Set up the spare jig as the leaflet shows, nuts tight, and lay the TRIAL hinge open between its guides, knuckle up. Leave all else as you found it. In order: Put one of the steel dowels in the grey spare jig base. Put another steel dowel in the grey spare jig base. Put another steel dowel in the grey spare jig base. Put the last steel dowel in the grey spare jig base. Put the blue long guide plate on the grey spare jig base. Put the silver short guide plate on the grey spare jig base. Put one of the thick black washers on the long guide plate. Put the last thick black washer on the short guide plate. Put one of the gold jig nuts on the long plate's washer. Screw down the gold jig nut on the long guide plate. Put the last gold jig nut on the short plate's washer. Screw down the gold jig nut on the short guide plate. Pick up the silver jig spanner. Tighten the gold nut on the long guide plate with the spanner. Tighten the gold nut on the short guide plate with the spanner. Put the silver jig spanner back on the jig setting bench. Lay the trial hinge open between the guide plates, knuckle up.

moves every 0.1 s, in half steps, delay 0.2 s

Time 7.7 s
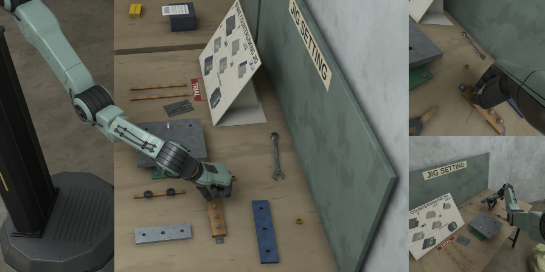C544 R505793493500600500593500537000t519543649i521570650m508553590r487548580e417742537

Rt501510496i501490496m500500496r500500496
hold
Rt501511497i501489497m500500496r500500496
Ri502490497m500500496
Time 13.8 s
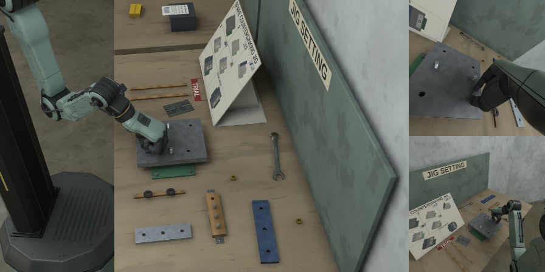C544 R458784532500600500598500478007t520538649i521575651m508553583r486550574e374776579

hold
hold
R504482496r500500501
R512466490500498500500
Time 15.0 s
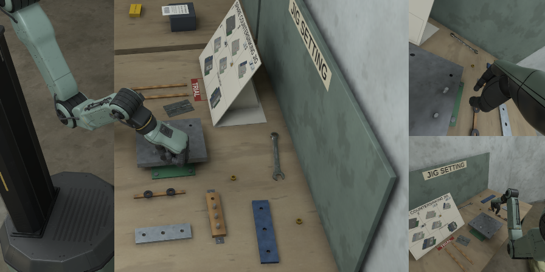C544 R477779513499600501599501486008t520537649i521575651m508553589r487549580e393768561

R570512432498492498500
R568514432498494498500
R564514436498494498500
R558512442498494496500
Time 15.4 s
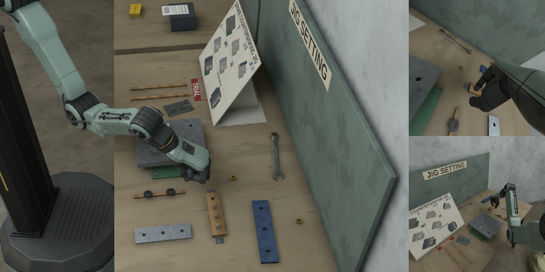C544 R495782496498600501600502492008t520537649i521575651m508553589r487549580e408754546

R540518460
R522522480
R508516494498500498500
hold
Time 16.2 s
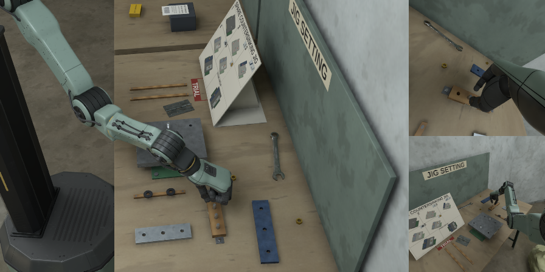C544 R506786485500600500600500496008t520537649i521575651m508553589r487549580e415745539

R500530498
R498532498
R498524500
R500514502
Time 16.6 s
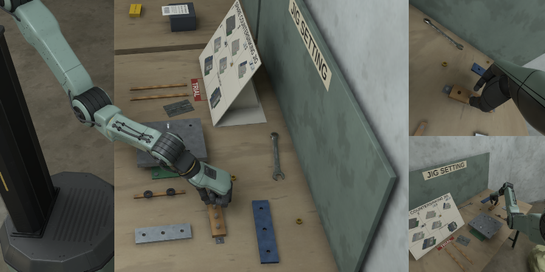C544 R506790485500600500600500496008t520537649i521575651m508553589r487549580e414746539

hold
R500500500
Rt500501500i500497500
Rt500505500i501494500
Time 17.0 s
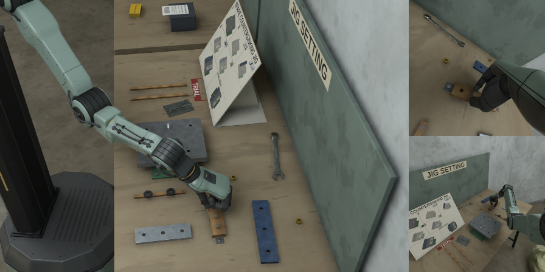C544 R506793485500600500600500496008t520537649i521575651m508553589r487549580e414746540

Ri501494500
Rt500505500i501493500
Rt499504500i500494500
Rt499504500i500495500
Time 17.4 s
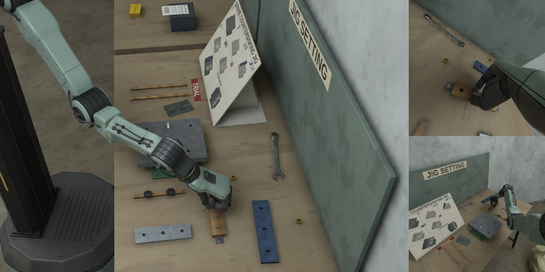C544 R506793485500600500600500496001t520541649i522569651m508553589r487549580e414746540

Rt500502499i500495498
Rt501506498i501491497m500500498r500500498
Rt501510496i502487495m500500496r500500496
Rt502512496
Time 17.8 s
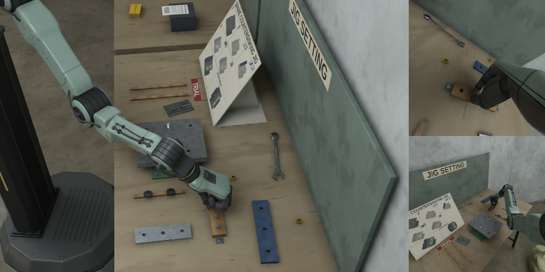C544 R506793485500600500600500496000t519542649i522567651m508553589r487549580e414746540

Rt502512496i502487495m500500496r500500496
Rt502512497m500500496r500500497
Rm500500496r500500497
Ri502487496m500500496r500501497
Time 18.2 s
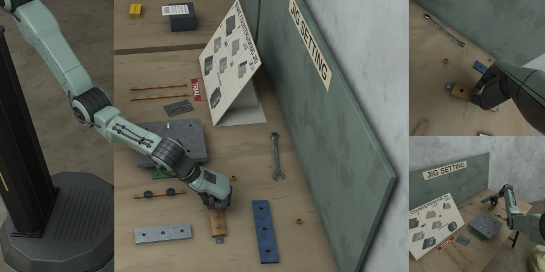C544 R506793485500600500600500496000t519543648i522566651m508553584r487549575e414746540

hold
R500496500m500500496r500501497
R498482502
R496464506m500500497r500501497
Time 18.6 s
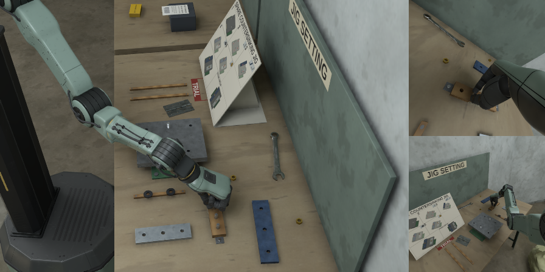C544 R506793485500600500600500496000t519543648i522567651m508553580r487550572e414746540

R488458528500502500500
R480460552500504500500
R472466570500506500500m500501499r500501499
R468470580500508500500
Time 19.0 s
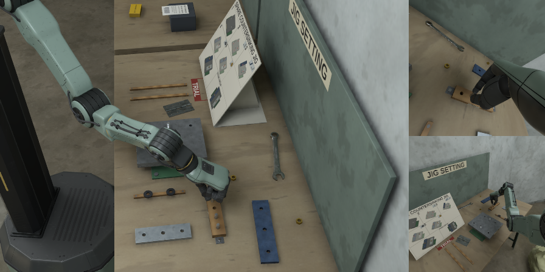C544 R504785491500600499600500494000t519543649i522567651m508553577r486551568e412751544

R466474588502508502500
R462478592502510502500
R460484596502510502500
R460492598502508502500
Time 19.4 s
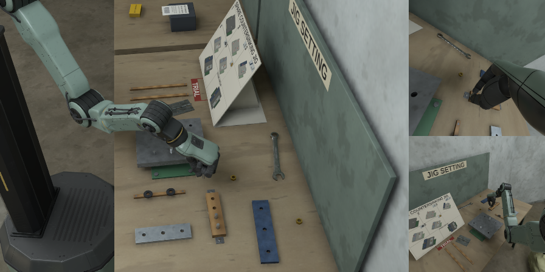C544 R496779509501600499599499487000t519543649i522566651m508554576r486552568e405761556

R462496596502508502500
R464500592502508502500
R472510568502506502500
R484522538
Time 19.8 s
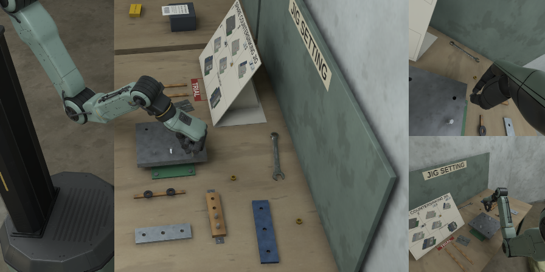C544 R488777528501600499598499481000t519543649i522566651m508554576r486552568e398767566

R494520516
hold
hold
hold
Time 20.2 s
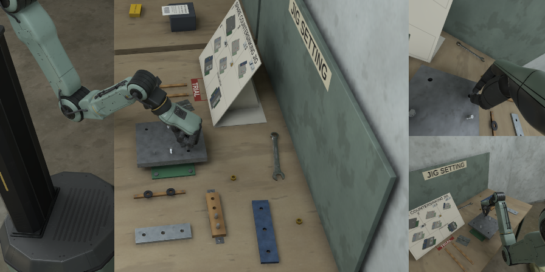C544 R485780535500600500598500479000t519543649i522566651m508554576r486552568e392771573

R502502502
R502506502
R502504502500502500500
hold
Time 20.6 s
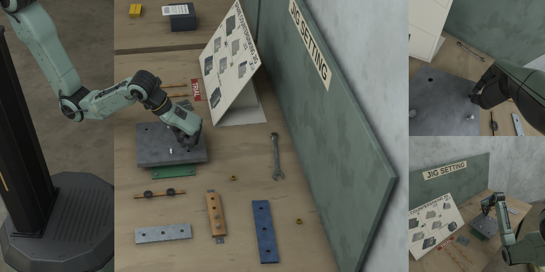C544 R485781536500600500598500479000t519543649i522566651m508554576r486552568e392771573

hold
hold
R500502498
R500506498
R500508498
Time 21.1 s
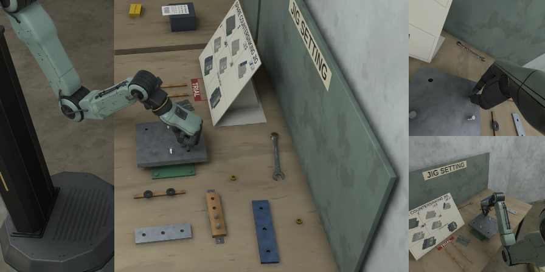C544 R486781536500600500598500478000t519543649i522566651m508554576r486552568e392771573

R500508498
R500504500
hold
hold
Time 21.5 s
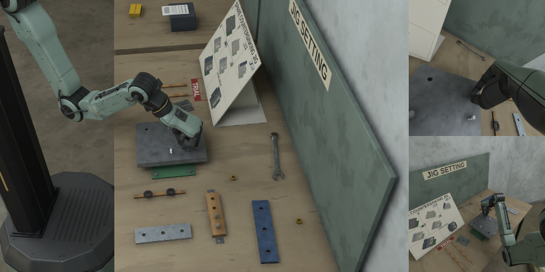C544 R486783535500600500598500478000t519543649i522567651m508554576r486552568e392771573

R500506500
R500510500
R500508500
Rt503511496
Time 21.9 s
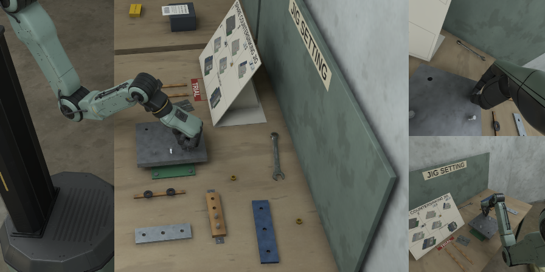C544 R486784535500600500598500478000t519543649i522567651m508554576r486552568e391771573

hold
hold
Rt501506499i501493498
Rt499500500i500501500
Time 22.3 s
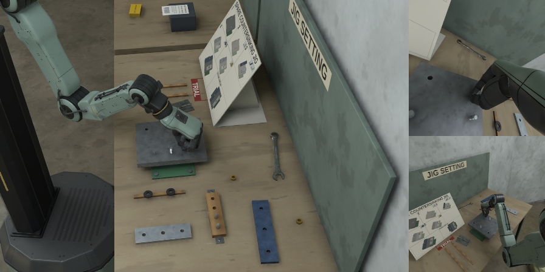C544 R486784535500600500598500478000t520543648i522566651m508554576r486552568e391772573

hold
Rt500499500i500501500
hold
Rt501499500i500501500
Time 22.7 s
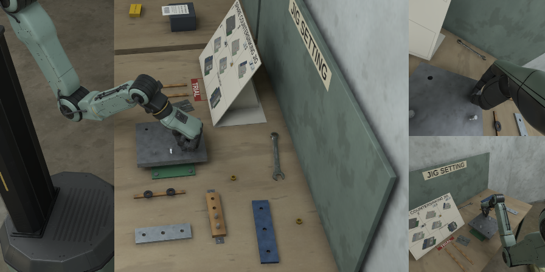C544 R486784535500600500598500478000t519542649i522568651m508554576r486552568e391772573

Rt500495500i499505499m500500501r500500501
Rt501492500i499511499m500501504r500498505
Rt500495500i499507499m500499508r500499506
Rt500499500m500496507r500499506
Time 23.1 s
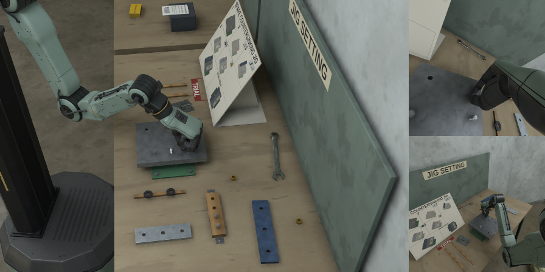C544 R486784535500600500598500478003t519540649i522569651m508554576r486552568e391772573

Rt500502500i500499500m500498507r500499506
Rm500501504r500498505
Rm499502504r500499504
Rm500500503
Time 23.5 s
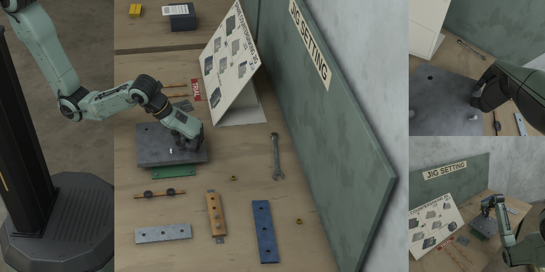C544 R486784535500600500598500478009t519536649i521577650m508551584r487550575e391772573

Rm500500502
R500490498m500500502r500500501
R502472494
R510468474500498500500
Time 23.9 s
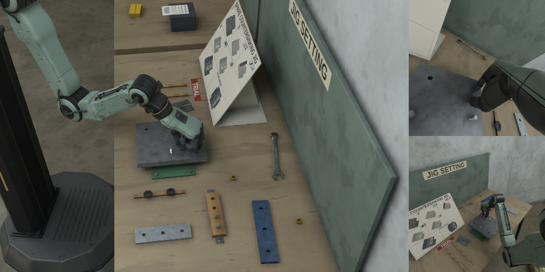C544 R486784535500600500598500478008t519537649i521576650m508552589r487549579e391772573

R522480444500494500500
R528492422500492500500
R532498414500492500500
R532500412500494500500
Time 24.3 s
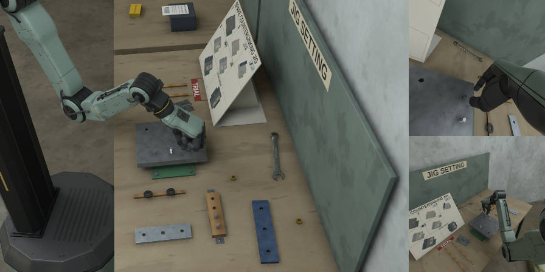C544 R489779527500600500598500481009t519537649i521576650m508553590r487549580e399767565

R532502412500494500500
R532504412498492498500
R532508412498492498500
R532510412498494498500
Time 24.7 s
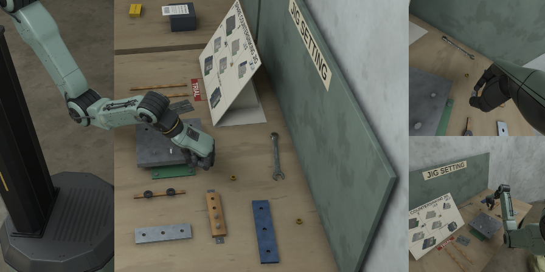C544 R495779510499600501599501486009t519537649i521576650m508553590r487549580e405761556

R532512414498494498500
R528512418498494498500
R526510426498494498500
R522514438498496498500
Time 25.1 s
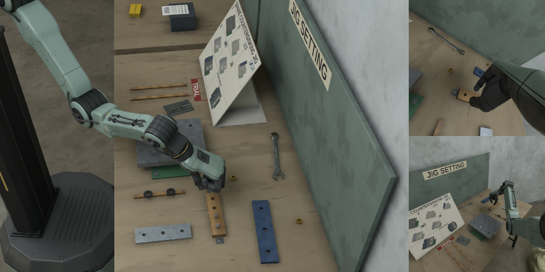C544 R502781490499600500600501492009t519537649i521576650m508553590r487549580e412750543

R516518462498498498500
R508520484
R502510496
hold
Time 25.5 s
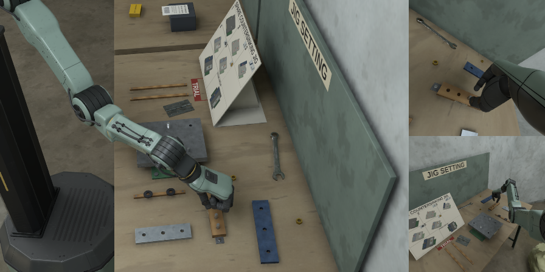C544 R507785476500600500600500496009t519537649i521576650m508553590r487549580e417738533

R500500500
hold
R500506502
R500516502
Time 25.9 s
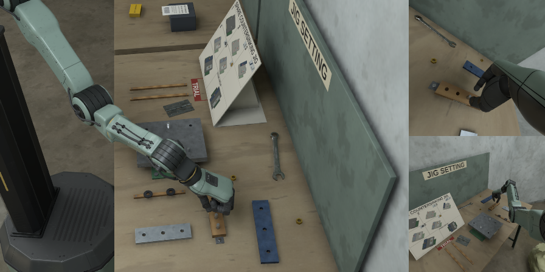C544 R507786476500600500600500496009t519537649i521576650m508553590r487549580e417739533

R500522500
R500522500500498500500
R500522500
R500518500500500500500
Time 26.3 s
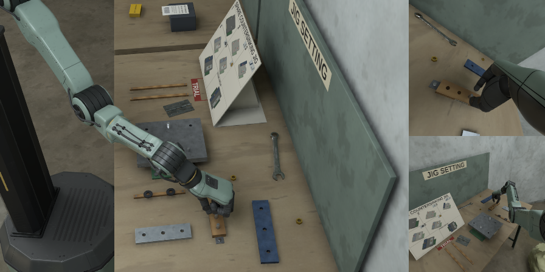C544 R507790476500600500600500496009t519537649i521576650m508553590r487549580e417739533

R500514500
hold
hold
Rt500501500i500499500
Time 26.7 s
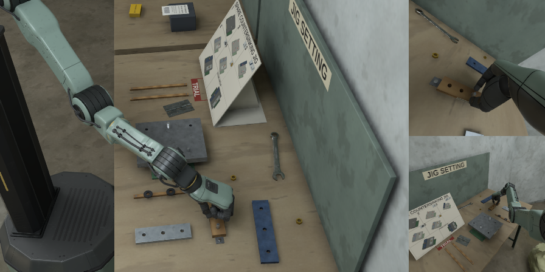C544 R507793476500600500600500496009t519537649i521576650m508553590r487549580e417739533

Rt500505500i500496500
Ri500495500
Rt500505500i501495500
Rt500505500i501495500
Rt500504500i501495500
